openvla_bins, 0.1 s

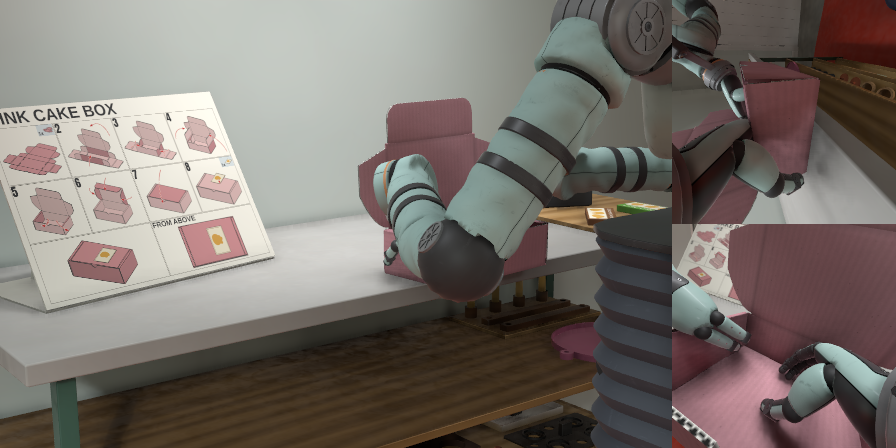R 190 53 1601, -41 91 -11, -68 -22 70, 40, tips 15 16 104, 18 69 105, 4 68 104. L 95 50 1547, -45 59 68, -77 14 -63, 26, tips 12 -20 104, 18 -59 105, 4 -59 105. Base. Camera 385, -2 -98 -20

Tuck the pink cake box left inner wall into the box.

128 128 128 128 128 128 146 128 128 128 128 128 128 128 128 128 128 132 129 128 128 128 84 128 128 128 128 128 128 128 128 128 128 128 128
